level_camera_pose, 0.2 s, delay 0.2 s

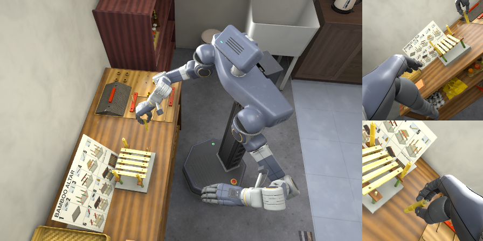R -194 1121 697, 2 100 -7, -99 1 -15, 8, tips 16 36 124, 24 60 125, 6 58 125, -10 43 57, -22 41 52. L 148 979 262, -23 97 6, 94 24 -25, 96, tips 15 12 123, 21 -106 124, 4 -106 125, -13 -107 122, -28 -104 102. Base. Camera 1374, 0 85 53, 100 0 0
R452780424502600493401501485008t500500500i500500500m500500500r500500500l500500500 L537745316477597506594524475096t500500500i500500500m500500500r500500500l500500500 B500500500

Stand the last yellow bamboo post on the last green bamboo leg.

R453781401500600500406500465000t500505499i499497499m500497499
